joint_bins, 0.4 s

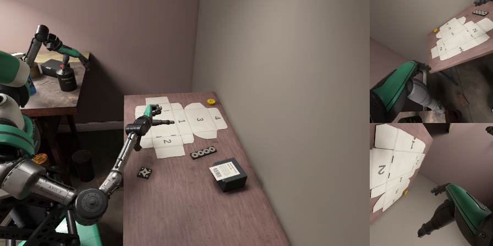R joints 61 41 -60 101 48 -25 -68, 638 -40 1081, 97 8 -22, -11 99 -9, 96, tips 15 -12 123, 23 106 124, 6 106 125, -10 40 66, -21 39 60. L joints 4 58 47 134 75 -111 19, 330 390 1158, 0 0 -100, -100 0 0, 96, tips 15 12 123, 21 -106 124, 4 -106 125, -13 -107 122, -28 -104 102. Torso joints 299. Base. Camera 252 -904 1805, 39 68 -63, 89 -45 6

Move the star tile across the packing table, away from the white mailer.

106 126 171 101 216 40 120 255 128 128 128 128 128 128 128 128 128 128 128 128 128 128 128 128 128 128 128 128 128 128 255 128 128 128 128 128 128 128 128 128 128 128 128 128 128 128 128 128 128 128
